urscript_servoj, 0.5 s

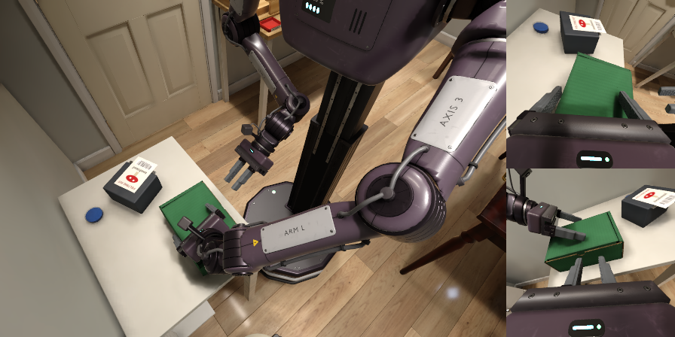R joints -12 26 -77 94 74 -21 -142, 302 -97 115, 84 -7 -53, -21 -96 -21, 30. L joints 57 9 -114 49 -16 34 -124, 457 -93 90, -14 -77 -62, -98 3 19, 109. Torso joints 945. Base. Camera 581 218 801, -43 -37 -83, -68 73 3
servoj([-0.2167, 0.4494, -1.3446, 1.6477, 1.2865, -0.3618, -2.4788]) # right
rq_move(186) # right
servoj([0.9985, 0.1540, -1.9905, 0.8600, -0.2775, 0.5928, -2.1604]) # left
rq_move(3) # left
set_torso([0.945])
set_base([0.000, 0.000, 0.0000])

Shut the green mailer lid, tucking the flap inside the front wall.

servoj([-0.2182, 0.4505, -1.3457, 1.6499, 1.2891, -0.3603, -2.4802]) # right
servoj([1.0285, 0.1972, -1.9943, 0.9597, -0.2799, 0.5243, -2.1725]) # left
rq_move(5) # left
set_base([0.000, 0.000, -0.0002])
